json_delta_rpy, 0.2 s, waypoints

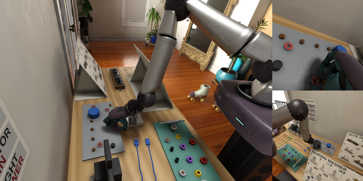R 534 -96 17, 4 -1 -100, 96 -26 5, 18, tips 17 24 106, 17 71 107, 6 44 74, -10 40 66, -21 39 59. Base. Camera 497 379 562, -7 -83 -56, -100 3 8

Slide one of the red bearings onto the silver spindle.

{"arm": {"position": {"x": -0.6, "y": 0.1, "z": -13.4}, "grip": 0.15, "thumb": {"thumb_x": 0.0, "thumb_y": 3.0, "thumb_z": -0.1}, "index": {"index_x": -0.1, "index_y": -4.5, "index_z": 0.0}, "middle": {"middle_x": 0.0, "middle_y": 0.0, "middle_z": -0.5}, "ring": {"ring_x": 0.0, "ring_y": 0.2, "ring_z": -0.4}, "little": {"little_x": 0.6, "little_y": -0.5, "little_z": 0.4}}, "base": {"forward": -0.1, "left": 0.0, "turn_left": 0.0}}
